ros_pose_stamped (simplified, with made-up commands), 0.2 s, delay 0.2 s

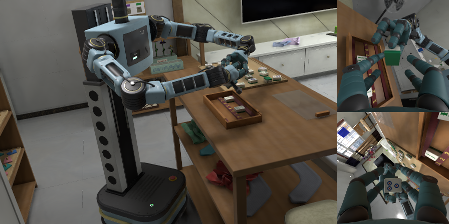R 547 75 162, 7 96 -29, -68 -16 -71, 33, tips 19 -25 131, 19 24 131, -19 26 131, -19 -26 131. L 517 105 163, -6 -95 -29, -68 -18 71, 56, tips 19 37 131, 19 -36 131, -19 -36 131, -19 35 131. Base. Camera 963 -1230 648, -46 78 -42, 88 46 -11
right_pose: {position: {x: 0.5473, y: 0.0755, z: 0.1618}, orientation: {x: -0.738, y: 0.314, z: 0.192, w: 0.565}}
right_gripper: {position: 0.0331}
right_thumb: {thumb_x: 0.0186, thumb_y: -0.0250, thumb_z: 0.1313}
right_index: {index_x: 0.0186, index_y: 0.0243, index_z: 0.1308}
right_middle: {middle_x: -0.0186, middle_y: 0.0262, middle_z: 0.1311}
right_ring: {ring_x: -0.0186, ring_y: -0.0259, ring_z: 0.1311}
left_pose: {position: {x: 0.5166, y: 0.1050, z: 0.1632}, orientation: {x: 0.741, y: -0.312, z: 0.198, w: 0.560}}
left_gripper: {position: 0.0560}
left_thumb: {thumb_x: 0.0186, thumb_y: 0.0365, thumb_z: 0.1311}
left_index: {index_x: 0.0186, index_y: -0.0356, index_z: 0.1311}
left_middle: {middle_x: -0.0186, middle_y: -0.0356, middle_z: 0.1307}
left_ring: {ring_x: -0.0186, ring_y: 0.0355, ring_z: 0.1307}
base: {forward: 0.0000, left: 0.0000, turn_left: 0.000}

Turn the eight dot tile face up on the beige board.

right_pose: {position: {x: 0.5482, y: 0.0608, z: 0.1589}, orientation: {x: -0.742, y: 0.315, z: 0.190, w: 0.560}}
right_gripper: {position: 0.0333}
right_thumb: {thumb_x: 0.0186, thumb_y: -0.0248, thumb_z: 0.1308}
right_index: {index_x: 0.0186, index_y: 0.0247, index_z: 0.1308}
right_middle: {middle_x: -0.0186, middle_y: 0.0167, middle_z: 0.1291}
right_ring: {ring_x: -0.0186, ring_y: -0.0169, ring_z: 0.1291}
left_pose: {position: {x: 0.5129, y: 0.1323, z: 0.1627}, orientation: {x: 0.745, y: -0.314, z: 0.197, w: 0.555}}
left_gripper: {position: 0.0563}
left_thumb: {thumb_x: 0.0186, thumb_y: 0.0370, thumb_z: 0.1307}
left_index: {index_x: 0.0186, index_y: -0.0361, index_z: 0.1312}
left_middle: {middle_x: -0.0186, middle_y: -0.0353, middle_z: 0.1306}
left_ring: {ring_x: -0.0186, ring_y: 0.0353, ring_z: 0.1306}
base: {forward: 0.0001, left: 0.0001, turn_left: -0.001}
